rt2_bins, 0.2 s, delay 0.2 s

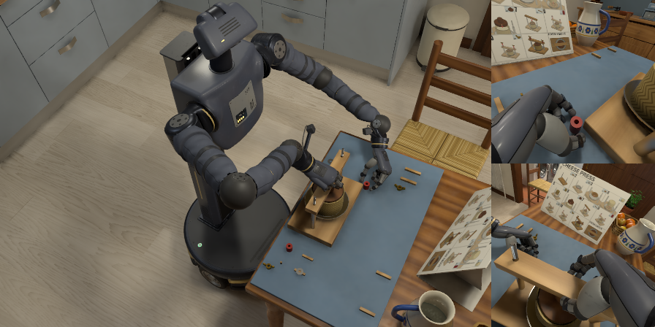R 445 6 949, -3 30 -95, 100 9 -1, 34, tips 16 22 124, 24 71 125, 6 71 125, -10 43 56, -22 42 51. L 527 170 794, -23 -63 -74, -94 34 0, 20, tips 15 -22 124, 15 -71 125, 6 -43 74, -10 -40 66, -21 -39 59. Base. Camera 842 -858 2295, -40 46 -79, 81 57 -8

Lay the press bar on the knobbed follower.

0 128 128 128 128 128 128 197 126 109 133 129 138 130 128 137 131 128 128 128 128 128 128 128 128 128 128 128 128 219 128 127 128 128 129 128 128 128 128 128 128 128 128 128 128 128 128 128
